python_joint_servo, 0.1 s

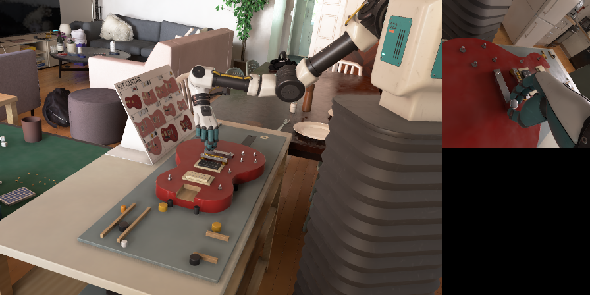R joints 30 27 61 58 -107 -107, 439 -359 79, 0 1 -100, -19 98 1, 16, tips 15 31 124, 24 63 125, 6 61 125, -10 40 66, -22 39 59. Torso joints 444. Base. Camera 666 843 604, -20 -90 -40, -98 18 9
arm.servo_j([0.532, 0.467, 1.070, 1.020, -1.868, -1.860])
arm.gripper.move(0.016)
arm.move_thumb(0.015, 0.031, 0.124)
arm.move_index(0.024, 0.063, 0.125)
arm.move_middle(0.006, 0.061, 0.125)
arm.move_ring(-0.010, 0.040, 0.066)
arm.move_little(-0.022, 0.039, 0.059)
torso.move(0.444)
base.move(0.000, 0.000, 0.000)

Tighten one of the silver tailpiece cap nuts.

arm.servo_j([0.515, 0.478, 1.092, 1.044, -1.846, -1.816])
arm.gripper.move(0.000)
arm.move_thumb(0.017, 0.047, 0.119)
arm.move_index(0.023, 0.056, 0.123)
arm.move_middle(0.006, 0.055, 0.122)
arm.move_ring(-0.010, 0.040, 0.064)
arm.move_little(-0.021, 0.039, 0.058)
